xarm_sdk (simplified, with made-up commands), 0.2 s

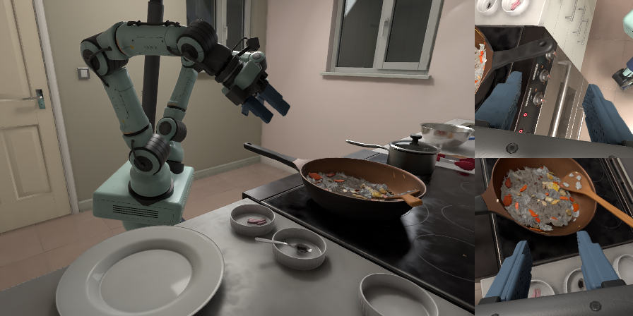R 300 -410 1177, 76 10 -64, 47 -77 43, 52. L 279 -20 1132, -13 -70 -71, -62 61 -49, 70. Camera 198 -1053 1277, 3 95 -31, 100 -2 2
right.set_servo_cartesian([299.8, -410.2, 1176.9, 146.4, -39.3, 53.9])
right.set_gripper_position(469)
left.set_servo_cartesian([278.8, -20.4, 1132.2, -145.3, -30.9, -153.9])
left.set_gripper_position(633)

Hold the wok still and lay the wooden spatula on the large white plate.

right.set_servo_cartesian([328.5, -430.7, 1165.2, 142.4, -33.0, 58.2])
left.set_servo_cartesian([274.4, -38.6, 1124.8, -144.6, -21.5, -160.7])
